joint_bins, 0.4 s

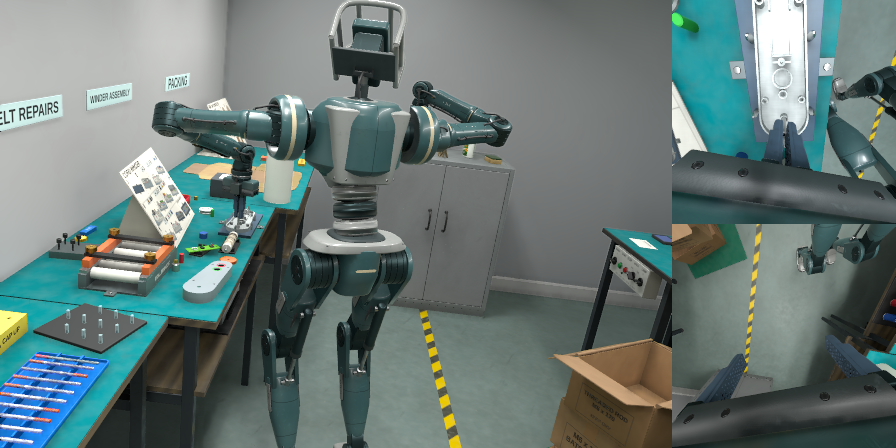R joints 148 86 -123 125 -73 108 -140, 308 -369 312, 0 0 -100, 0 100 0, 110. L joints 88 68 -117 131 -110 69 28, 308 260 64, 0 0 -100, -64 -77 0, 5. Torso joints 424. Base. Camera -1493 722 644, 87 -40 -30, -38 -92 12

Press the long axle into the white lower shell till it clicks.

128 127 128 127 128 127 128 255 123 126 126 124 124 124 128 0 128 128 128 128
